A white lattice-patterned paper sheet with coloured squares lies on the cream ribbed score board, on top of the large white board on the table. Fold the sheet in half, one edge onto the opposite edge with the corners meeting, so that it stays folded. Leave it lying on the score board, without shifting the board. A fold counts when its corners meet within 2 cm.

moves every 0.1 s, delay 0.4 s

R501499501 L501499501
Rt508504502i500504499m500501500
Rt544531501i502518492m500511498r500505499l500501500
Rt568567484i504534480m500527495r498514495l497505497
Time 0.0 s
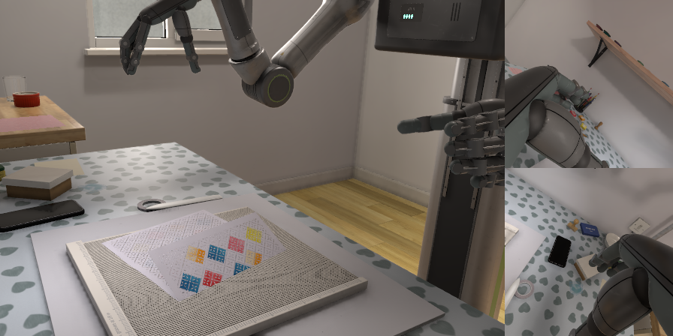C518 R455520487500600500409500458114t518487647i525624648m505625649r485625645l467623622e513533537 L554527379401512495497515599114t518513647i525376648m505376649r485375645l467377622e683557429

Rt559597460i506540471m500541486r496535482l492512492
Rt512602444i505528476m501543476r495535480l488519484 L500499501
R500499502t479574456m501523484r496528479l489520481
Ri501506493m500512489r498515486l494511488
Rt487511494i501504495m500506493r499507492l497505494
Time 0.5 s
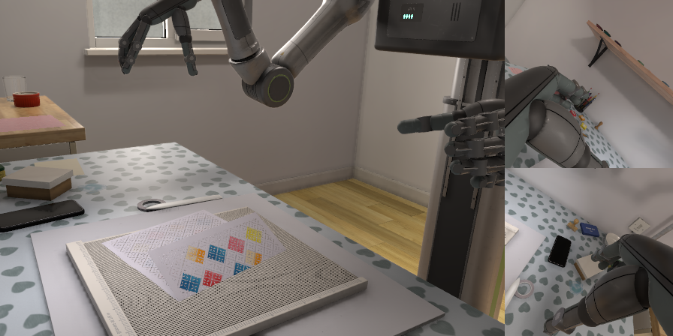C518 R456520487500600500409500458097t576532642i528648636m505645646r484635642l465625621e513533536 L554527379401512495497515599114t518513647i525376648m505376649r485375645l467377622e683557429

Rt494503499
R501499501m500503497 Lt508496502i500496499m500499500
Ri500504495l500500499 Lt544469501i502482492m500489498r500495499l500499500
Lt568433484i504466480m500473495r498486495l497495497
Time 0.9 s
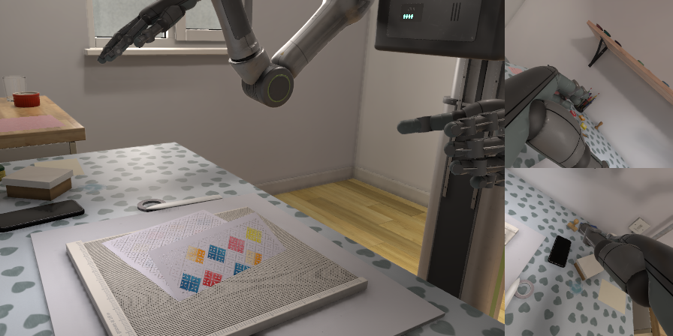C518 R455520487500600500409500458032t570622589i531666621m505678626r479671617l453646602e512533537 L554527379401512495497515599114t518513647i525376648m505376649r485375645l467377622e682557429

Lt559403460i506460471m500459486r496465483l492488492
Lt512398444i505472476m501457476r495466480l488481484
Lt479426456i503485486m501476484r496472479l489480481
Rl500500501 Lt478465479m500488489r498489490l495493492
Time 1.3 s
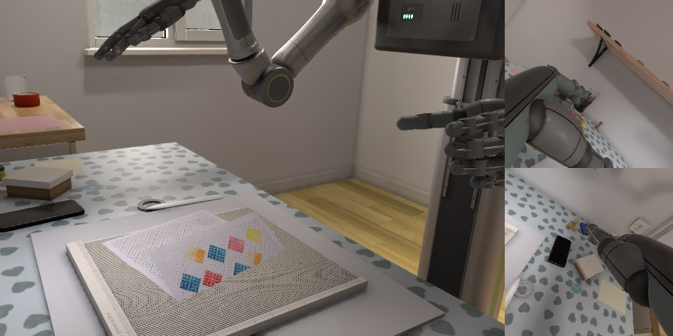C518 R455520487500600500409500458033t566624589i531666621m505683621r479672616l452646601e512533537 L554527379401512495497515599106t562484647i527359641m505363648r485369643l466377622e682557429

Lt488491496i499499499m500496496l498497497
Lt497510509i491530523m499527517r500513511l500503503
Lt491526515i488569535m499585521r503562524l502526516
Rl500501499 Lt479542512i491597525m501618482r507608497l512576512
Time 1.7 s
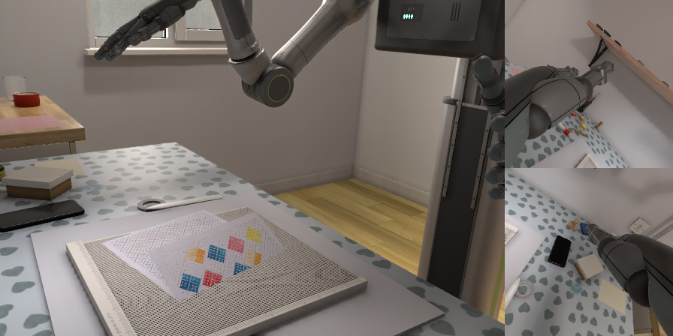C518 R455520487500600500409500458033t566624589i531666621m505682621r479672616l452647601e512533536 L554527379401512495497515599035t573380590i532332619m505323627r479331620l454355604e682557429

Lt464552499i497576508m503591446r508600451l518591476
Rl500501498 Lt466543492m503541449r505556440l515564450
Lt479526493i501513497m501508477l510523459
Lt489511497i500503499m500502492l504502485
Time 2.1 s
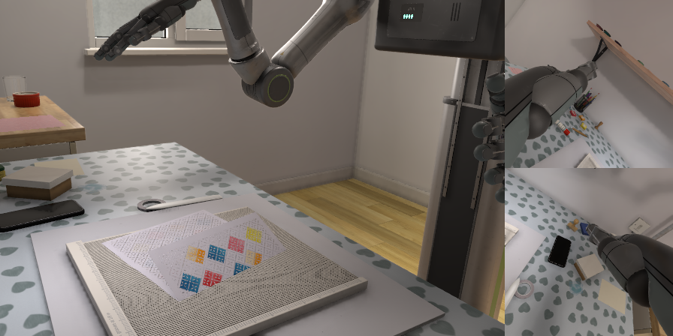C518 R455520487500600500409500458033t566624589i531666621m505682621r479672616l452647601e512533536 L554527379401512495497515599000t560403605i519396653m505408644r483397643l458390623e682557429

Rl500501499 Lt497503497i500502500m500500495r500499494l501500494
R500503500499498500500 L497500503498502499500t498502498i501505499
R500508497499495501500l499502497 L491501504495504497500
R500514494499491501500l499502497 L484504506492508494500r500500499
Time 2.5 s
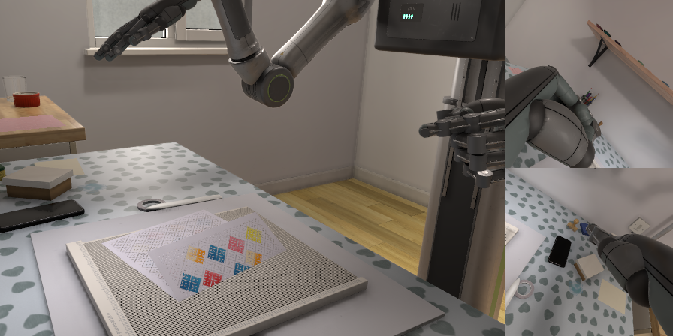C518 R455520487500600500409500458033t566624589i531666621m505682621r479672616l453645603e512533536 L554527379401512495497515599000t528445598i520438650m507448593r488453584l473455576e682557429

R500518492499488502500 L477506508489511491500
R500522490498486502500l500501498 L473507510487513489500
R500524489497484502500 L471507510485514488500
R500525488497483502500 L471507511485514488500
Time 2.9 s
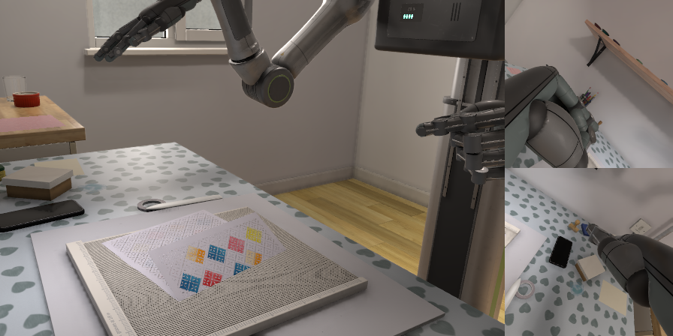C518 R455522486499600500411499454033t566624589i531666621m505682621r479672616l452646602e514534537 L551528380401515498501519598000t525447596i521444648m507448589r488452579l474454571e681557428

R499526488497483503500 L470508511485514488500
R499526488497483503500l500502497 L470508511485514488500
R499526488497483502500 L470508511485514488500
R499526488497483502500 L470507511486514488500
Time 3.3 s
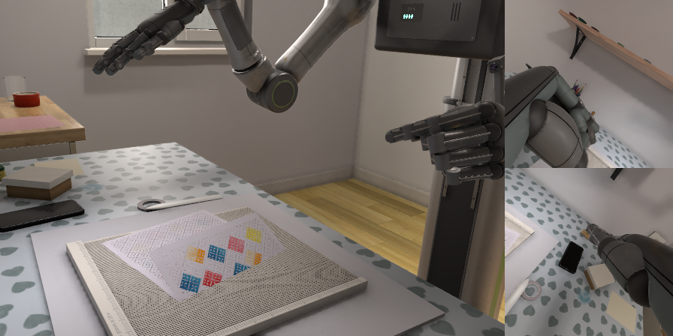C518 R455530482498600497421497439033t566624589i531666621m505682621r479672616l453644604e517538540 L542531383405529510519532593000t525447596i521444648m507448589r488452579l474454571e675558421

R499526488497483502500 L469507511486514488500
R499526488497483503500 L469507512485514488500
R499526488497483503500 L469508512485514488500
R499526488497483503500 L469508512485515488500
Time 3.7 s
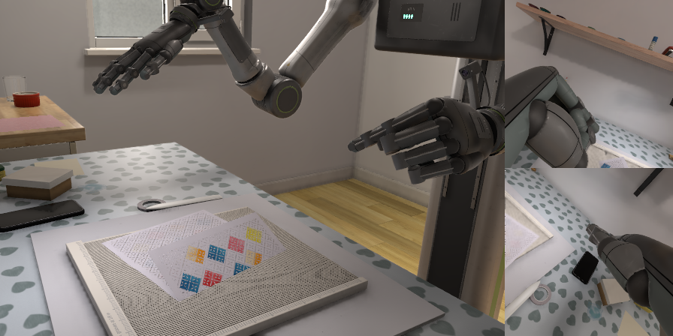C518 R454539477496600494435493424033t566624589i531666621m505682621r479672616l454644605e519542543 L532535387412544518538543582000t525447596i521444648m507448589r488452579l474454571e666558415

R499526488497483502500 L469508512486515487500
R499526488497483502500 L469507513486514487500
R499526488498483502500 L469508513486514488500
R499526488498483503500 L469508513485514488500
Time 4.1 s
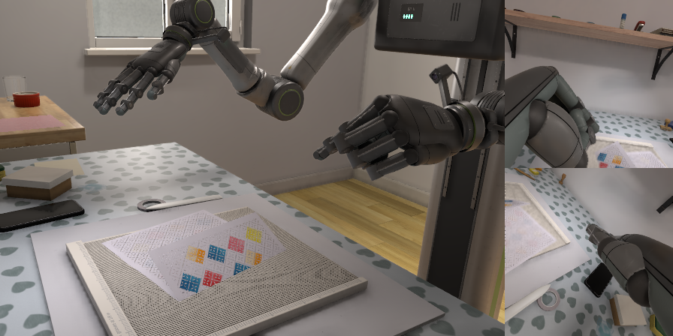C518 R454547473495599491450490414033t566624589i531666621m505682621r479672616l454644605e521543545 L523539390421557522554548569000t525447596i521444648m507448589r488452579l474454571e654558411

R499525488497483503500 L469508513485514488500
R499525488497483502500 L468508513485514488500
R499525488497484502500 L468508513486514488500
R499525488497484502500 L468508513486514488500
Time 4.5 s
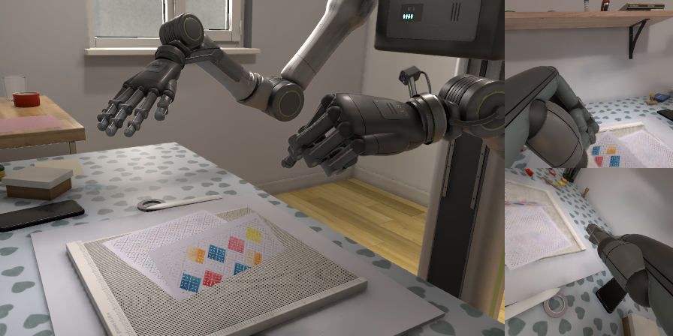C518 R454556468494599488469487406033t566624589i531666621m505682621r479672616l454644605e521543546 L512543394434571524571549550000t525447596i521444648m507448589r488452579l474454571e639558408

R500526488497483502500 L469507514486514488500
R499525487497483502500 L469507514486514488500
R499525487498483503500 L469508514486514488500
R499524488498484503500 L468509514485514488500
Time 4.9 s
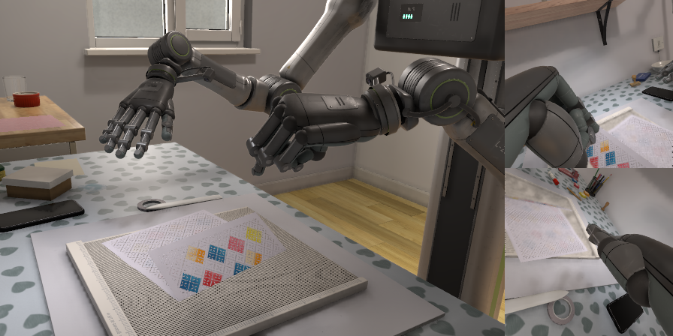C518 R453565463494599484488484402033t566624589i531666621m505682621r479672616l454644605e519542545 L502547397449584520584545530000t525447596i521444648m507448589r488452579l474454571e622556408

R499522489498485502500 L468509514485514489500
R500519491498487502500 L473507513487512490500
R500514493498490501500 L480505510490509492500
R501509496499494501500 L488502507494506495500
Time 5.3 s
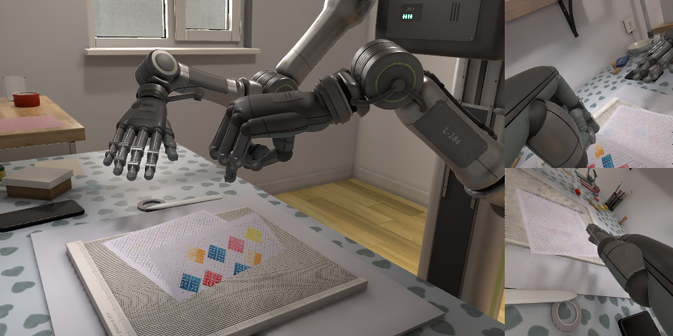C518 R452575458495598480511481402033t566624589i531666621m505682621r479672616l454644605e516538542 L491551402466593512594533506000t525447596i521444648m507448589r488452579l474454571e604553411

hold
L498499502
hold
hold
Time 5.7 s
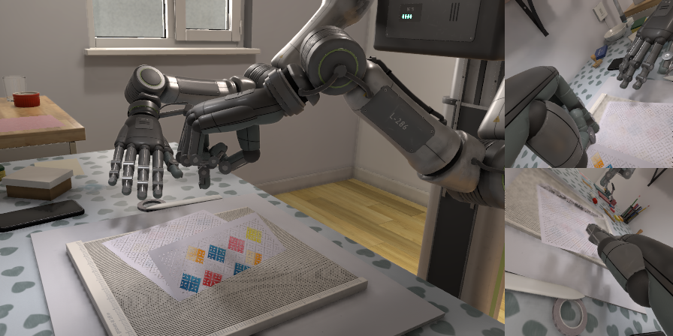C518 R452581455497598478523479405033t566624589i531666621m505682621r479672616l454644605e512533539 L483553404477597504597524492000t525447596i521444648m507448589r488452579l474454571e592549414

hold
L501499501
hold
L502498501
R501498501
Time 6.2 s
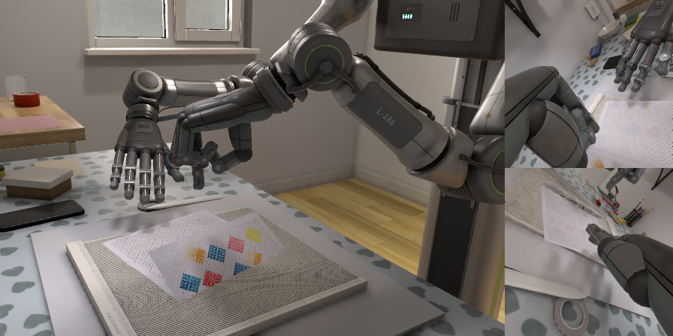C518 R452581455497598478525480405033t566624589i531666621m505682621r479672616l454644605e512533538 L482554405478597503597523489000t525447596i521444648m507448589r488452579l474454571e591548414

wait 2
R502500501 L501501502
R506507502 L501509507
R510515503 L501518512
R511520501 L499527512
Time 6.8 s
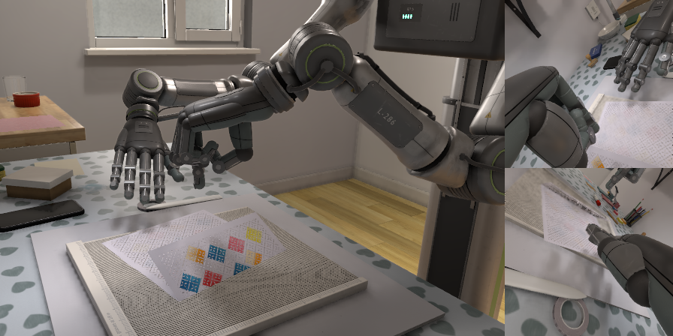C518 R452581455497598478525480405033t566624589i531666621m505682621r479672616l454644605e512533538 L483553405478597503597523489000t525447596i521444648m507448589r488452579l474454571e591548414

R509521499 L498531510
R506519497 L498533506
R505518498 L499533503
R503514499 L500528501
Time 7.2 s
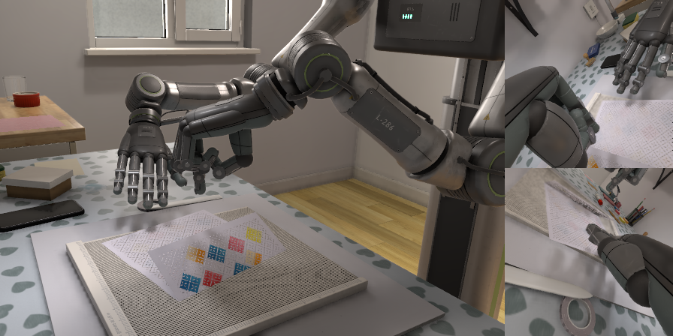C518 R455586455497598478525480405033t566624589i531666621m505682621r479672616l454644605e514535539 L482560408478597503597522489000t525447596i521444648m507448589r488452579l474454571e592551419

R502511500 L501523500
R501508500 L502517500
R501507501i501504495 L503512499
R501505501i501504494 L502506499
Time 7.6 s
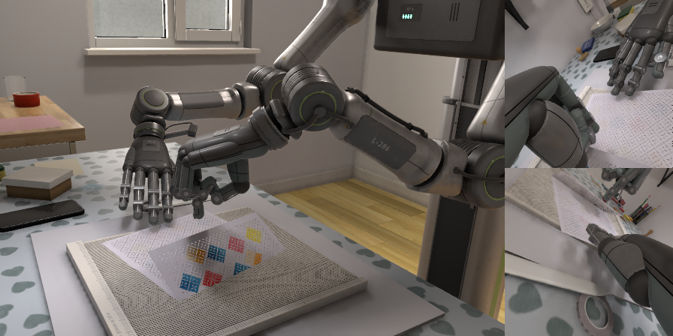C518 R456592454497598478525480405033t566624589i531666621m505682621r479672616l454644605e515536538 L482570409478597503597522489000t525447596i521444648m507448589r488452579l474454571e594553423

R501504501i501502497
Ri501502496
Ri501501496
Ri502501496
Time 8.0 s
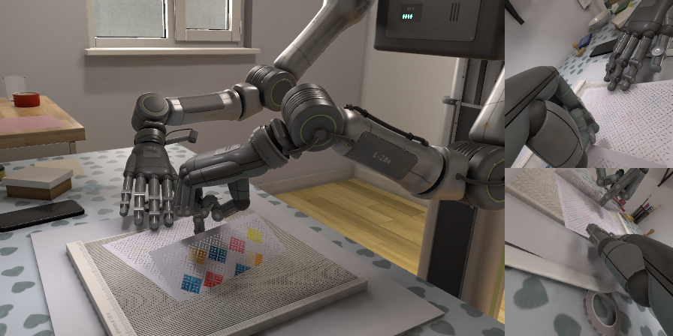C518 R456594454497597477525478406035t566624589i531670617m505683621r479672616l454644605e515535538 L482575409478597503597523489000t525447596i521444648m507448589r488452579l474454571e596554424

Ri501501496
Ri501500500m500498503
Ri499497504m500497504
R501501501i499497505m500496504
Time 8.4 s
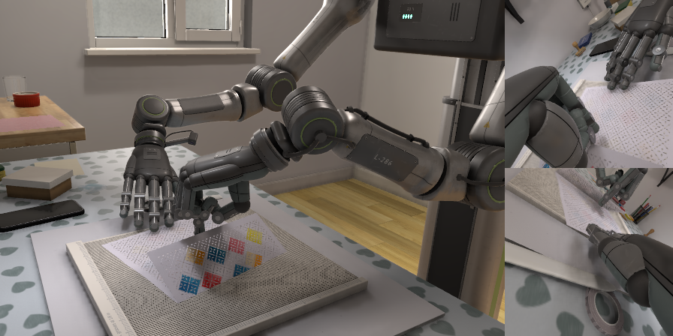C518 R456595454497597477524478406036t566624589i532671614m505684619r479672616l454644605e515535538 L482575409478597503597523489000t525447596i521444648m507448589r488452579l474454571e596554424

R501503501i499499502m500496505
R501503501m501496504
Ri499499502m501495505
hold
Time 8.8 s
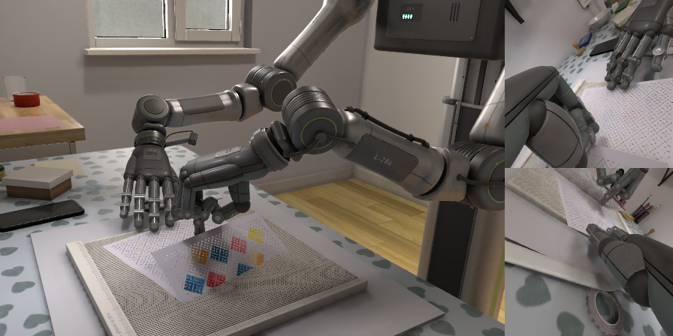C518 R456595454497597477525478406036t566624589i532671614m505684619r479672616l454644605e515535537 L482575408478597503597523489000t525447596i521444648m507448589r488452579l474454571e596554424

Rm501494506
hold
Rm502494507
Ri500498503
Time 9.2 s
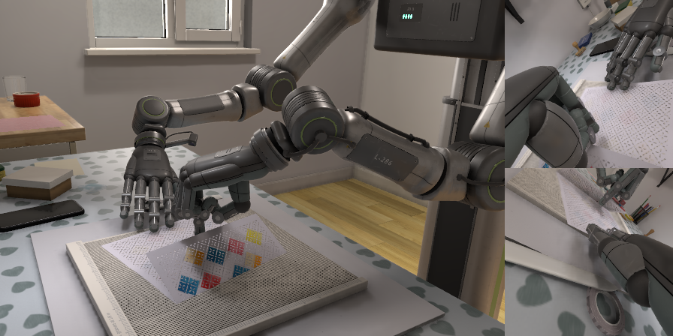C518 R456595454497597476525478406037t566624589i532672614m504684619r479672616l454644605e515535537 L482575408478597503597523489000t525447596i521444648m507448589r488452579l474454571e596554424

Rm502494507 L503500498
Rm502494507 L507501494
Rm502494508 L511500490
Ri499494506 L513496487
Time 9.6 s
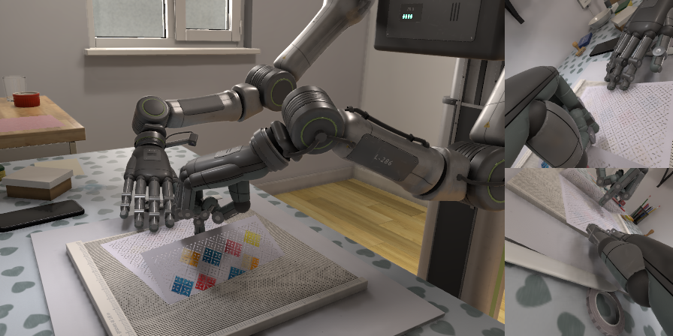C518 R456595454497597476525477406036t566624589i532672614m504684620r479672616l454644605e515535537 L482575408478597503597523489000t525447596i521444648m507448589r488452579l474454571e596554424

Rm502493508 L516490485
Ri499496503m502494506 L518484483
Ri500499500 L521482479
Rm502494506 L524483476i499499500
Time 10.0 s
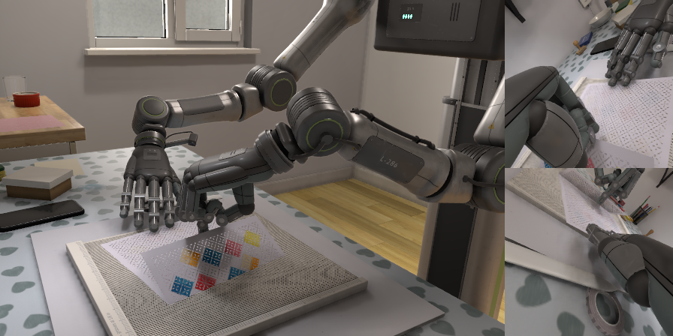C518 R456595454497597476524477406036t566624589i532671616m505683621r479672616l454644605e515535538 L485575406477597503597523489000t525447596i521444648m507448589r488452579l474454571e599555421

R501503502 L526488473
Ri500499501 L528494472
L527504473
Ri500500501 L525512475
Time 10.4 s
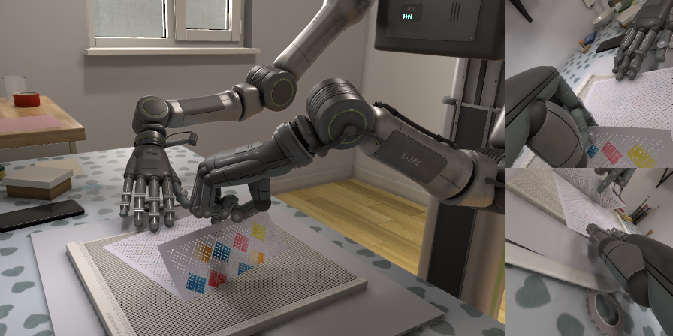C518 R456595454497597476524477406035t566624589i532670615m505683620r479672616l454644605e515535538 L492570399477597503597523490000t525447596i521444648m507448589r488452579l474454571e604554414

L520519480
Rm502493508 L516524485
L510524491
Rm502492508 L507522494
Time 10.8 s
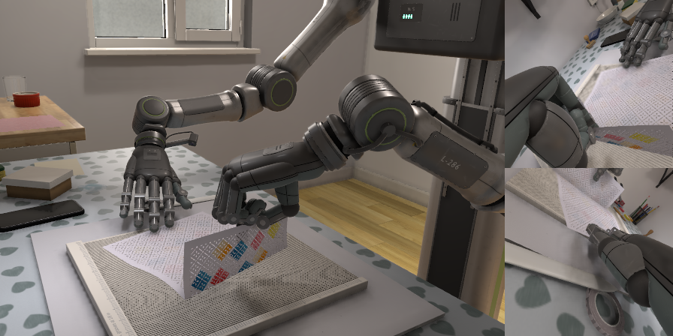C518 R456595454497597476524477406036t566624589i532671615m505683620r479672616l454644605e515535538 L501571389477597503597523489000t525448596i521445647m507448589r488452579l474454571e613553405

L505517496i499497501
R501503502 L504511497
L504507497i499496501
L506503496
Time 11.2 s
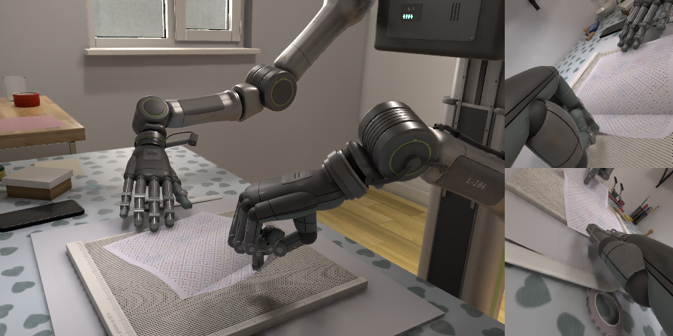C518 R456595454497597476524477406036t566624589i532671615m505683621r479672616l454644605e515535538 L505578386478597503597523489000t525448596i521445647m507448589r488452579l474454571e619554404

Rm502492509 L507502494
L508502493i499496501
L507502494
Ri499499501 L506501495t499499500
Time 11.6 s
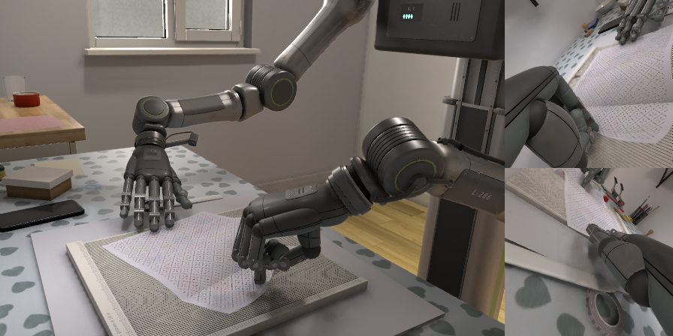C518 R456595454497597476524477406036t566624589i532671615m505683620r479672616l454644605e515535537 L506581384477597503597523489000t525448596i521443648m507448589r488452579l474454571e621554404

L507498493
Rm501491509 L510495491
Ri500498501 L515491486
L520489481t501500500
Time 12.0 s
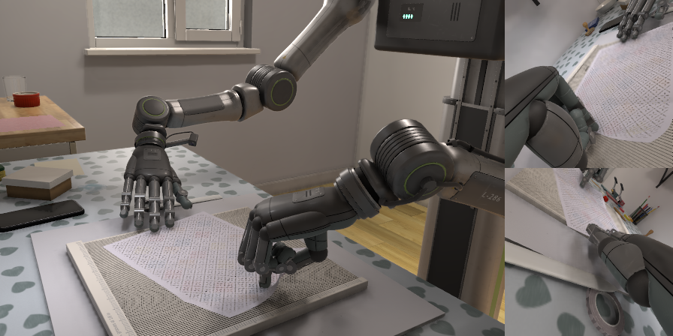C518 R456595454497597476524477406036t566624589i532671615m505683620r479672616l454644605e515535538 L508581382477597503597523489000t525447596i520442649m507448589r488452579l474454571e623554402

L527489480499501499500i500499500
Ri500500501 L535492482498502499500
Rm501491509 L540493485498503498500
L542494486497504498500i500498501
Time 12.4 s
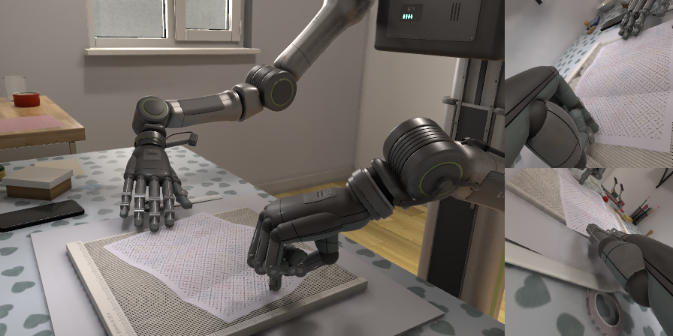C518 R456595454497597475525477406035t566624589i532670615m505682621r479672616l454644605e515535538 L513578377477597503597523489000t525447596i520443648m507448589r488452579l474454571e627552398

R501503502 L543494486497504498500
L543495487497504498500
Rm502491510 L543495487498504498500
L542495487498504498500
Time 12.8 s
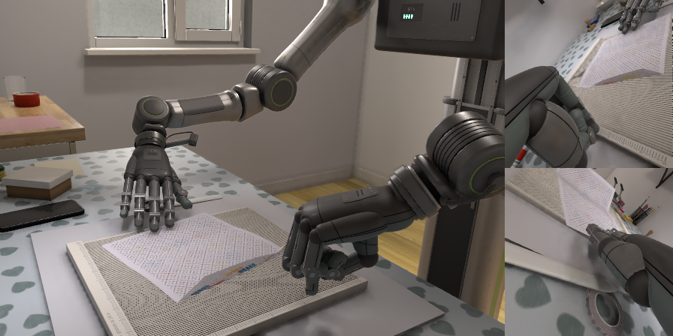C518 R456595454497597475525477406035t566624589i532670616m505682621r479672616l454644605e515535538 L527576371479598501597521486000t525447596i521444648m507448589r488452579l474454571e639548391

L533496490
L519497495
Ri500500499
Rm502492509
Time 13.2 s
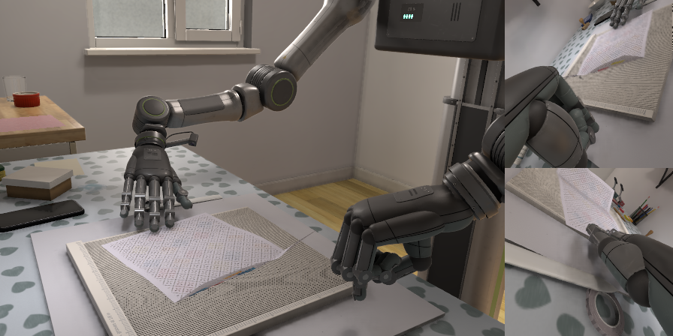C518 R456595454497597475524477406035t566624589i532670616m505682621r479672616l454644605e515535538 L541575367481598499596518481000t525447596i521443648m507448589r488452579l474454571e653542384

hold
hold
R501503502m501491509 Li499497501
Lt511489506i497474505m500500511r500501503
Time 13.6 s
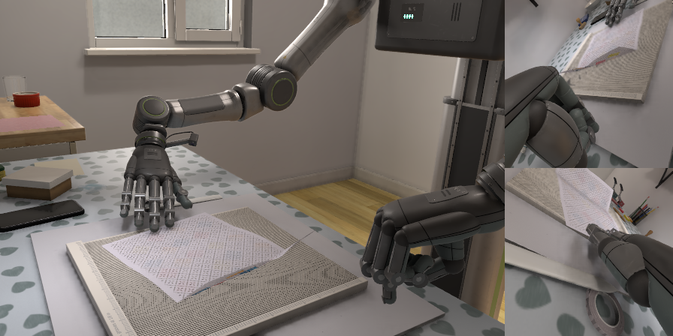C518 R456595454497597475524477406035t566624589i532670615m506683621r479672616l454644605e515535538 L544575366482598499596518480000t525447596i521443648m507448589r488452579l474454571e658540382

Lt527471510i500435500m498482543r500500524l500501510
Lt537456505i503406478m497426559r496462560l494486539
Lt532449493i511417466m498377522r492399550l483439550
Rm501491508 Lt515455481i512445464m500395491r492380510l478409524
Lt501471481i509477480r496416477l482420493
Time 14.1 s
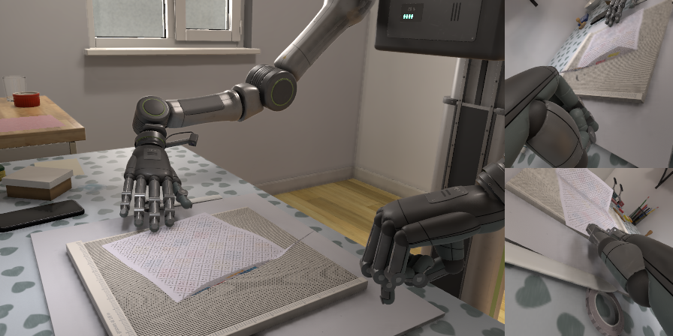C518 R456595454497597475524477406035t566624589i532670615m505682621r479672616l454644605e515535538 L544575366482598499596518480000t537436603i518415653m507447606r488454586l474455573e658540382

R501503502 L501499501t497489491m501486488r499469478l495456478
Rm501490510 Lt496497498i501496495m500493493r499491491l501485488
L498502500500501500500t499500501l502494494
L491511496500503501500r500498498
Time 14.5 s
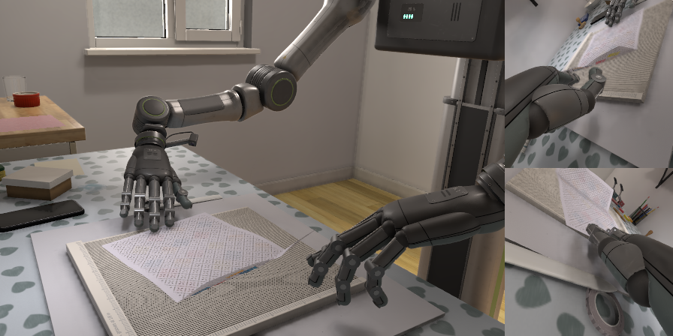C518 R456595454497597475525477406035t566624589i532670615m505682621r479672616l454644605e515535538 L544575366482598499596518480034t571383593i529334621m505328631r480345632l454381621e658540382

Rm501490511 L485522495500504502500i501498497m500499499
L484531500
L485534507500502503500
Rm501491510 L484531515i500498498
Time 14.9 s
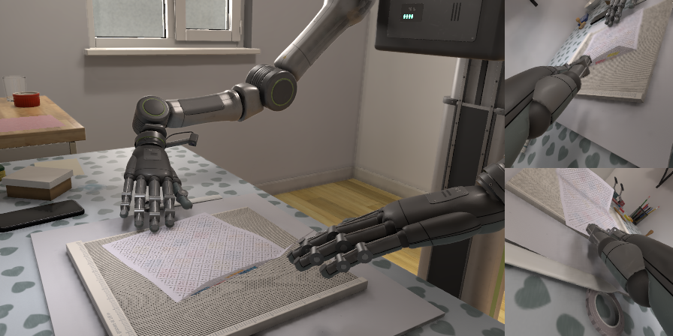C518 R456595454497597476525477406035t566624589i532670615m505682621r479672616l454644605e515535537 L544575366482598499596518479035t566376588i531329616m505318622r479328616l453355602e657540383

L483526520
Rm501491509 L480519523i500498497
L480515524i500499498
L480511523i500501500
